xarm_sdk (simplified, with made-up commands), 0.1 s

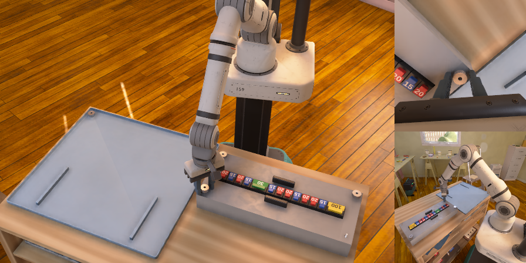R 625 -97 881, 0 0 -100, 60 -80 0, 34. Base. Camera 1563 72 2003, -72 -14 -68, -18 98 -2
arm.set_servo_cartesian([624.7, -96.8, 881.0, -179.9, 0.1, 37.1])
arm.set_gripper_position(264)
base.move(0.0, 0.0, 0.0)

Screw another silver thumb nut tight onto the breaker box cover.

arm.set_servo_cartesian([624.9, -96.8, 881.7, -179.8, 0.1, 68.6])
